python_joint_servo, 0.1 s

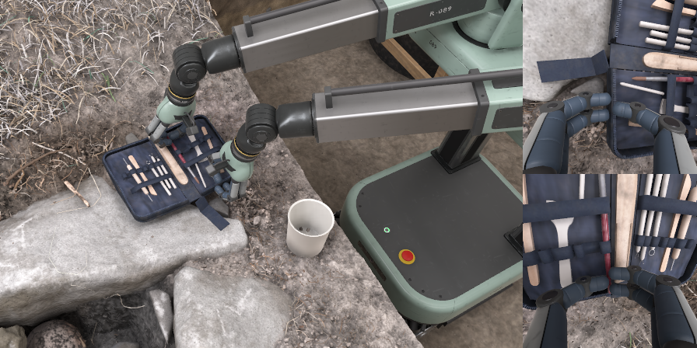R joints 15 78 260 -1 -64 -21, 747 -359 19, 22 -8 -97, 97 13 21, 0, tips 0 -10 129, 12 7 131, -12 7 130. L joints -30 76 261 1 -57 125, 692 -198 3, 27 -17 -95, 8 -98 20, 1, tips 0 11 129, 12 -7 131, -12 -7 131. Torso joints 497. Camera 989 386 986, -33 -48 -81, -88 48 8
right.servo_j([0.257, 1.360, 0.260, -0.025, -1.123, -0.367])
right.gripper.move(0.000)
right.move_thumb(0.000, -0.010, 0.129)
right.move_index(0.012, 0.007, 0.131)
right.move_middle(-0.012, 0.007, 0.130)
left.servo_j([-0.515, 1.327, 0.261, 0.018, -0.999, 2.185])
left.gripper.move(0.001)
left.move_thumb(0.000, 0.011, 0.129)
left.move_index(0.012, -0.007, 0.131)
left.move_middle(-0.012, -0.007, 0.131)
torso.move(0.497)

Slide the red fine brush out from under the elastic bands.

right.servo_j([0.293, 1.367, 0.268, -0.042, -1.116, -0.400])
right.move_thumb(0.000, -0.006, 0.127)
right.move_index(0.012, 0.004, 0.128)
right.move_middle(-0.012, 0.003, 0.128)
left.servo_j([-0.515, 1.326, 0.261, 0.020, -0.997, 2.183])
left.gripper.move(0.000)
left.move_thumb(0.000, 0.005, 0.126)
left.move_index(0.012, -0.001, 0.127)
left.move_middle(-0.012, -0.001, 0.127)
